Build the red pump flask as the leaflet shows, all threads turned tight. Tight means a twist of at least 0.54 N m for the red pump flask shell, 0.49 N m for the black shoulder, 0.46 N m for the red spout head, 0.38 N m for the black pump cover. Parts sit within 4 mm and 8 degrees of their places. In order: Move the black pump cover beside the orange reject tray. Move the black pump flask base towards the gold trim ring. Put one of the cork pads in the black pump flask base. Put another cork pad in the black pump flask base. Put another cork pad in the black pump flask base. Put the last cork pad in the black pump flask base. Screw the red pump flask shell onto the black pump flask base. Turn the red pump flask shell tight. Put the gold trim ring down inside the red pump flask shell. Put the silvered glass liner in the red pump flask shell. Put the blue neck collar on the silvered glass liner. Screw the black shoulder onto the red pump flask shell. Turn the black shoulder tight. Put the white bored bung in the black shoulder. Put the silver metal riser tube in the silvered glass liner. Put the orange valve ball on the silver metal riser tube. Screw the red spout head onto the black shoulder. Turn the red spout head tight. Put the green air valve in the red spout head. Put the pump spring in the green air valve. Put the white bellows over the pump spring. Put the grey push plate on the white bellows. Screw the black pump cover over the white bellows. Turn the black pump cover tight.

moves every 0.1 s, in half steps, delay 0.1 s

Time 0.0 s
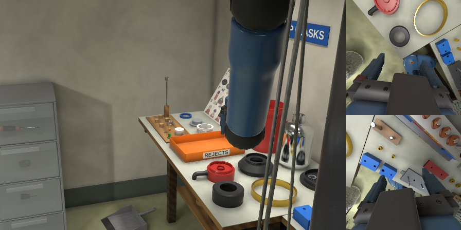C519 R648643497500600500590500456094e640592418 L555625544500600500590500457094e545590468

hold
B501502501
B504507502
B507513504
B511520506
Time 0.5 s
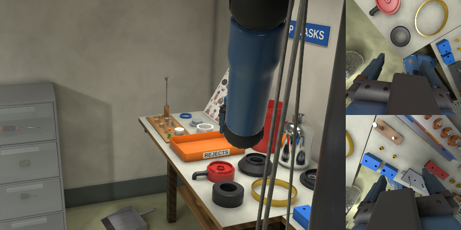C519 R645643501500600500590500457094e638592421 L551625547500600500590500457094e543590471

B514527508
B517534510
B520540512
B523544513
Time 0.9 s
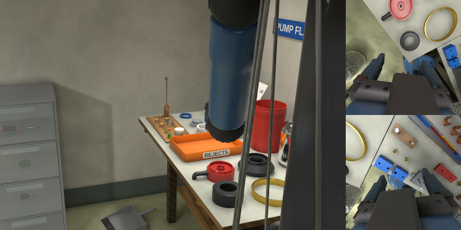C519 R630643517500600500592500460094e627592435 L535625560500600500592500460094e530590482

B525548515
B527552516
B529556517
B530559518
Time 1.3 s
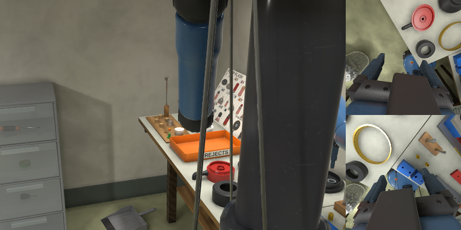C519 R607643541500600500593500464094e609592458 L510625579500600500594500465094e510590500

B531561519
B532562519
B532563519
B532563519
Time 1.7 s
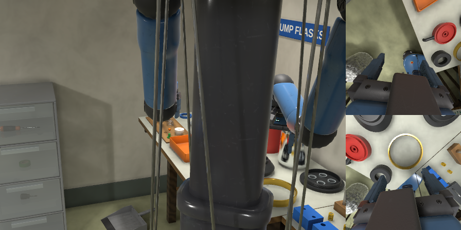C519 R582643563500600500595500469094e586592484 L483625597500600500595500470094e485590520

B531562518
B531560518
B529557518
L501498498 B528554517
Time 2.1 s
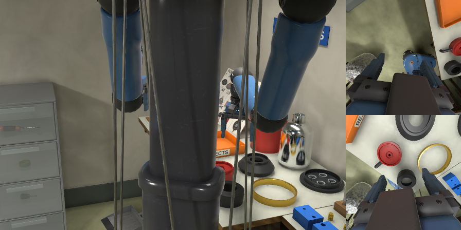C519 R553643587500600500597500475094e562592508 L453625615500600500597500475094e459590538

B526551515
B524547514
B522542513
B519536511
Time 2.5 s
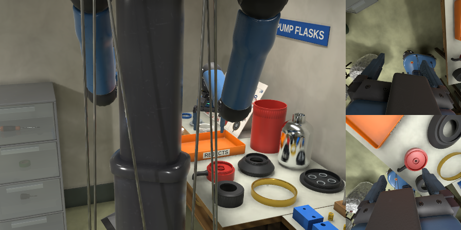C519 R530643604500600500598500479094e542592525 L428625628500600500598500479094e438590551

B516530509
B512523507
B509517506
B506511504
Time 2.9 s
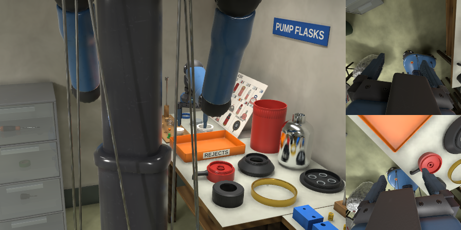C519 R517643613500600500598500481094e531592534 L415626634500600500598500482094e426590558

hold
hold
hold
hold
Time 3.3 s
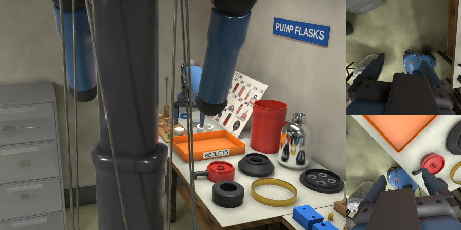C519 R517643613500600500598500482094e530592535 L415625634500600500598500482094e425590559

hold
hold
L497502501
R500510500e500510500 L500510500e500510500
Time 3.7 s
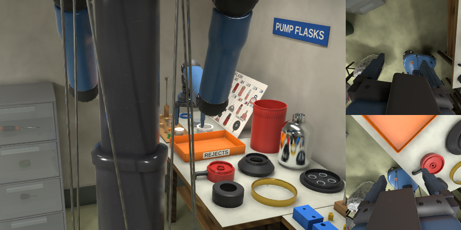C519 R516643614500600500598500482094e530592535 L414626634500600500598500482094e425590559

R501526498e500526500 L501524498e500526500
R501538498e500538500 L501536498e500538500
R500536500e500540500 L500536500e500540500
R500526500e500530500 L499528502e499530502
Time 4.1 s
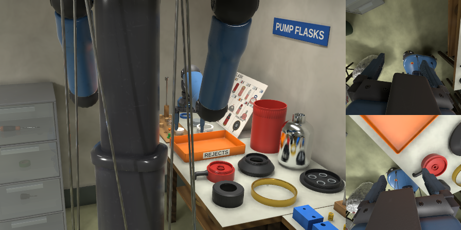C519 R516651614500600500598500482094e530599535 L414633634500600500598500482094e425597558

hold
R500502500
L501498498
hold
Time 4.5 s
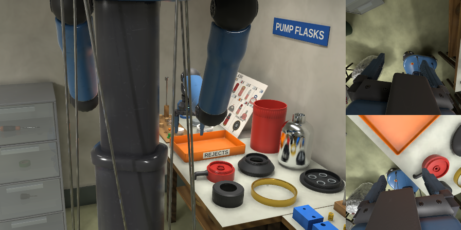C519 R516652614500600500598500482094e530601535 L414634634500600500598500482094e425599559

hold
R509506477500500500496
R519512451500500500490
R528518428
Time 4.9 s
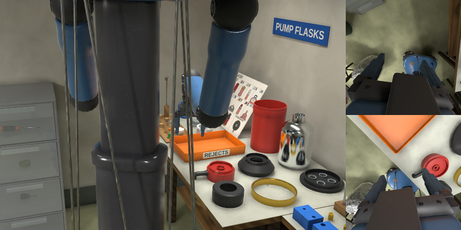C519 R519653607500600500598500482094e532603530 L414634635500600500598500482094e425599559

R533520412500500500483
R536522404
R537522405500500500487
R536524407
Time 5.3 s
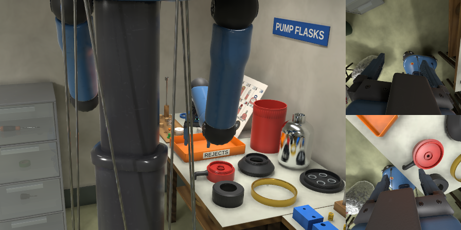C519 R527658586500600501598500482070e536609510 L414634634500600500598500482094e425599559

R535524409498500499493 L500500500
R535522409
R535522409500500500494
R536524407
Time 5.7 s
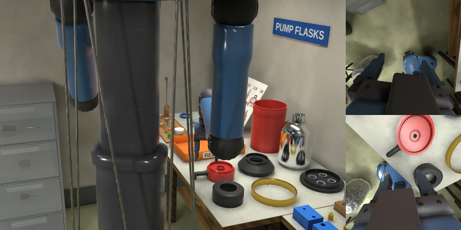C519 R535663566500600500598500482057e538610489 L414634634500600500598500482094e425599559

R534522411498500499497
R528518428
R520512449
R510506473
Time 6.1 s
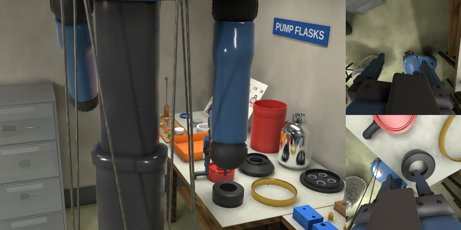C519 R540666553500600500598500482054e536608473 L414634634500600500598500482094e425599559

R503502492500500500500
hold
hold
R499520502
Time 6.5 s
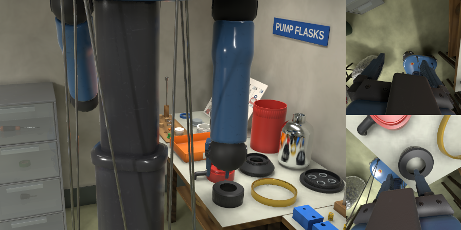C519 R541667552500600500598500482054e536607472 L414634634500600500598500482094e425599559

R499542502
R500548500
R500544500
R500542500
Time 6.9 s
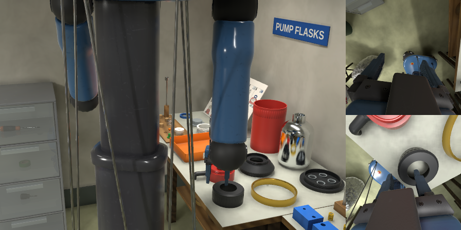C519 R541678552500600500598500482054e536608473 L414634634500600500598500482094e425599559

R498536499
R498520499
hold
hold
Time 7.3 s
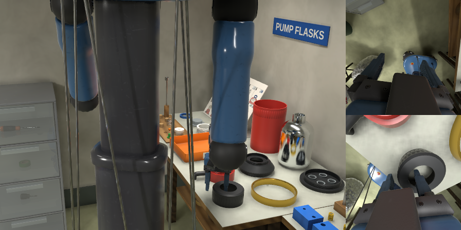C519 R540681552500600500598500482054e536608474 L414634634500600500598500482094e425599559

R500498500500500500460
R500500500500500500460
R500500500500500500460
hold
R500498500500500500460
R500500500500500500465
hold
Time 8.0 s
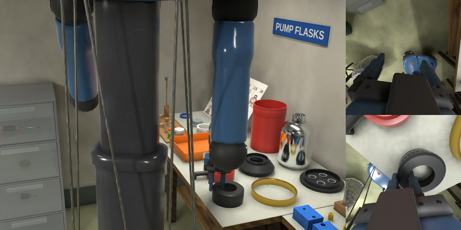C519 R540681552500600500598500482028e536608474 L414634634500600500598500482094e425599559

hold
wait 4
R499474502
R495448509500498500500
R484434530500490500500
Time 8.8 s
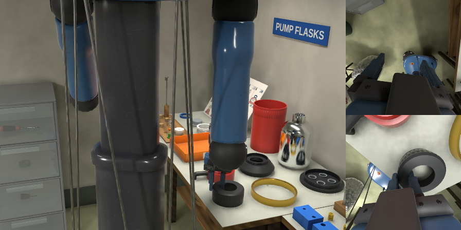C519 R540678553500600500598500482028e537608474 L414634634500600500598500482094e425599559

R470430552500482500500
R458436573500476500500
R451450583500476500500
R447472590500478500500
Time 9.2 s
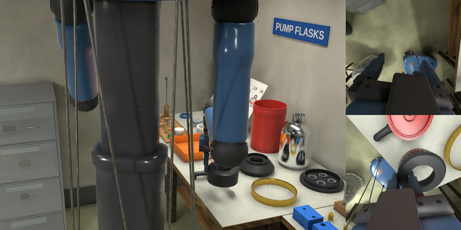C519 R533664565500600500600500496028e538610488 L414634634500600500598500482094e425599559

R445492593500478500500
R444506595499480502500
R447514594500484500500
R447520594502486501500
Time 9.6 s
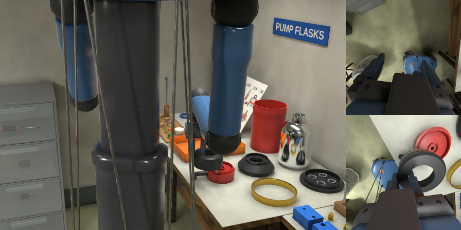C519 R519663588500600499599500513028e535609510 L414634634500600500598500482094e425599559

R448526588502486501500
R462540566502490501500
R478554540502494501500
R489558517
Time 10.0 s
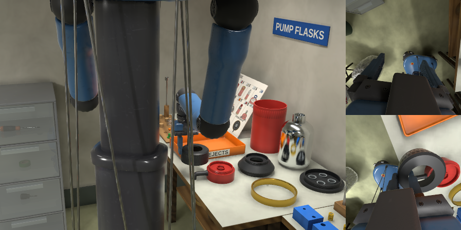C519 R510672603500600499598500521028e530605526 L414634634500600500598500482094e425599559

R498550503
R502530497
hold
hold
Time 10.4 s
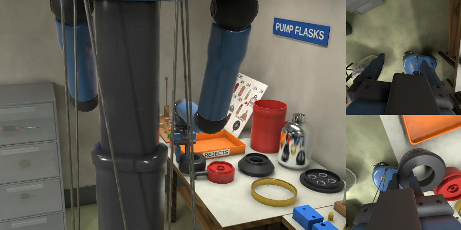C519 R510679603500600500598500521028e529604527 L414634634500600500598500482094e425599559

R500500500
hold
hold
R500500500
R500502500
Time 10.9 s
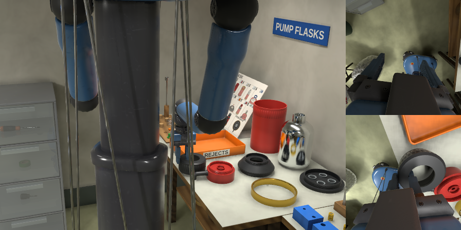C519 R510679603500600500598500521028e529604527 L414634634500600500598500482094e425599559

R500506500
R498508499
R498508499
R500508500
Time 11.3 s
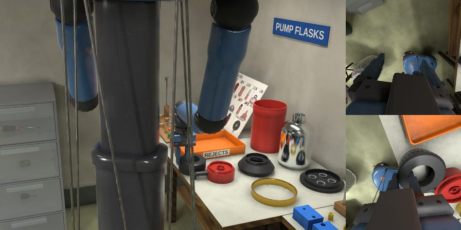C519 R510681603500600500598500521028e529604528 L414634634500600500598500482094e425599559

hold
hold
hold
R500504500500500500516
hold
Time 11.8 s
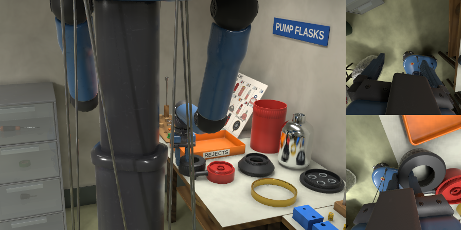C519 R510681603500600500598500521028e529604528 L414634634500600500598500482094e425599559

hold
hold
hold
hold
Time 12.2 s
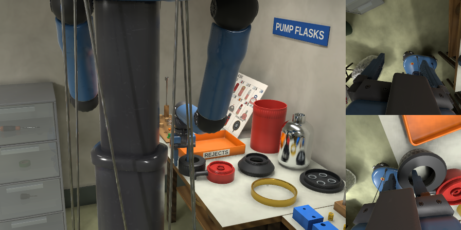C519 R510682603500600500598500521044e529604528 L414634634500600500598500482094e425599559

R501484498
R501460498
R515450495
R540454492500498500500
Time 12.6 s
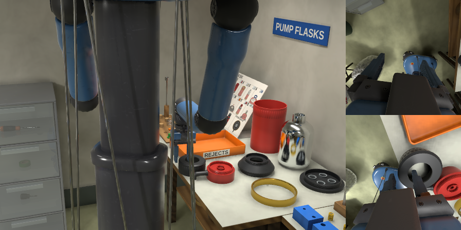C519 R512674603500600500598500521044e530605526 L414634634500600500598500482094e425599559

R571470485498498499497
R594486481
R605498478
R610502478501498498500
